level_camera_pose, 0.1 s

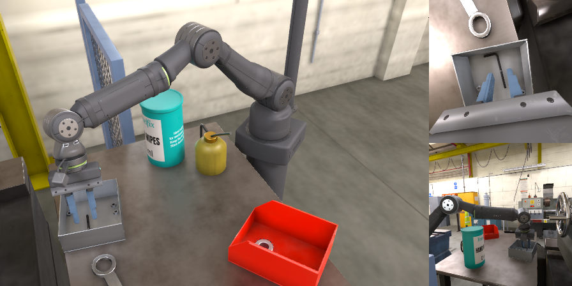R -306 691 626, 11 94 -32, -94 0 -33, 30. Camera 736, 0 60 80, 100 0 0
R423673407511594468406500467030

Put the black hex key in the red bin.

R424673406
